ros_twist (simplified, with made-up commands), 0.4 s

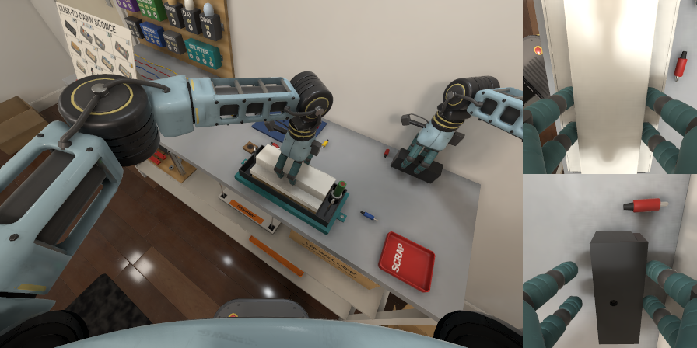R 530 -458 858, -3 -3 -100, 82 -58 -1, 58, tips 18 -35 131, 19 39 131, -19 39 131, -19 -35 131. L 465 -88 900, 0 0 -100, 82 -58 0, 52, tips 19 34 131, 19 -34 131, -19 -34 131, -19 34 131. Base. Head 0 55. Camera 127 -3 1362, 57 0 -82, 0 -100 0

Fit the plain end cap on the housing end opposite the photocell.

right_twist: {linear: {x: 0.015, y: -0.010, z: -0.001}, angular: {x: 0.00, y: 0.00, z: 0.00}}
right_gripper: {position: 0.052}
right_thumb: {thumb_x: 0.000, thumb_y: -0.001, thumb_z: 0.000}
right_index: {index_x: 0.000, index_y: -0.009, index_z: 0.000}
right_middle: {middle_x: 0.000, middle_y: -0.009, middle_z: 0.000}
right_ring: {ring_x: 0.000, ring_y: -0.004, ring_z: 0.000}
left_twist: {linear: {x: 0.000, y: 0.000, z: 0.000}, angular: {x: 0.00, y: 0.00, z: 0.00}}
left_gripper: {position: 0.037}
left_thumb: {thumb_x: 0.000, thumb_y: 0.000, thumb_z: 0.000}
left_index: {index_x: 0.000, index_y: 0.000, index_z: 0.000}
left_middle: {middle_x: 0.000, middle_y: 0.000, middle_z: 0.000}
left_ring: {ring_x: 0.000, ring_y: 0.000, ring_z: 0.000}
cmd_vel: {linear: {x: 0.000, y: 0.000}, angular: {z: 0.000}}
head: {pan: 0.00, tilt: 0.00}
